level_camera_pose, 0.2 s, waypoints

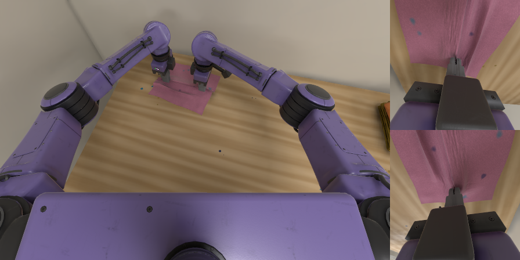R 31 626 470, 0 100 0, 30 0 95, 2. L -121 627 517, 1 100 0, -30 0 -96, 2. Base. Head 0 66. Camera 656, 0 91 41, 100 0 0
R508657368500600500530500595002 L470657379501600500470500404002 B500500500 E500500

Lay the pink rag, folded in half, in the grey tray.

R508652367500600500530500595003 L469652379500600500470500404003 E500499
